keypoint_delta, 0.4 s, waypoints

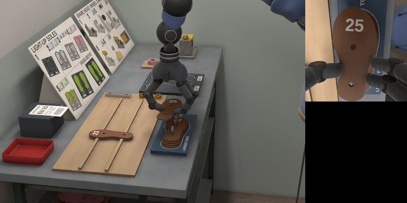R 38 696 1483, 0 100 1, 96 0 -27, 40, tips 0 -33 159, 15 31 160, -15 27 160. Camera 789, -1 41 91, 100 3 0

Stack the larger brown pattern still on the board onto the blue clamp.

R518520485513500491487500505t500503499i500498499m500497499
